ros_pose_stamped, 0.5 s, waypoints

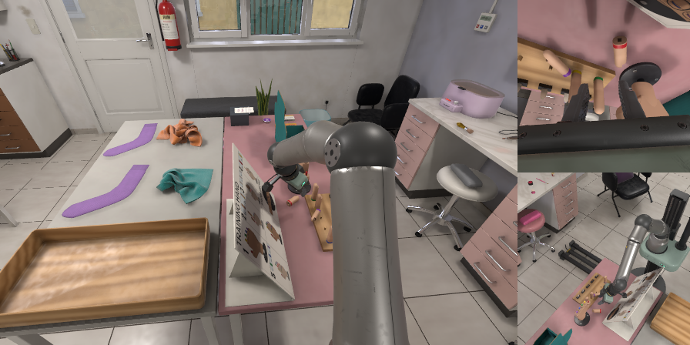R 671 -63 103, 26 -39 -88, 84 55 1, 39. Camera 19 142 705, 78 -7 -62, -9 -100 0
pose: {position: {x: 0.6707, y: -0.0631, z: 0.1030}, orientation: {x: 0.463, y: 0.853, z: -0.110, w: 0.215}}
gripper: {position: 0.0390}

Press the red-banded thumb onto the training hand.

pose: {position: {x: 0.7001, y: -0.0509, z: 0.0635}, orientation: {x: 0.430, y: 0.868, z: -0.111, w: 0.223}}
